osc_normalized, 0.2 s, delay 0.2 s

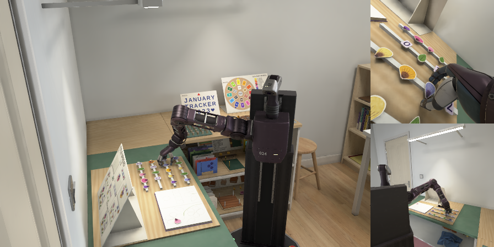R 40 -580 827, 6 1 -100, 51 -86 2, 44, tips 12 11 105, 20 67 105, 5 68 105, -8 34 55, -18 33 50. Base. Camera 1697 -6 1819, -89 -24 -39, -25 97 -3

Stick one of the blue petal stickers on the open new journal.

[0.000, 0.000, 0.000, 0.000, 0.000, 0.000, 0.16, 0.000, -0.001, -0.006, 0.000, 0.000, 0.000, 0.000, 0.004, -0.006, 0.000, 0.000, 0.000, 0.000, 0.000, 0.000, 0.000, 0.000, 0.000]
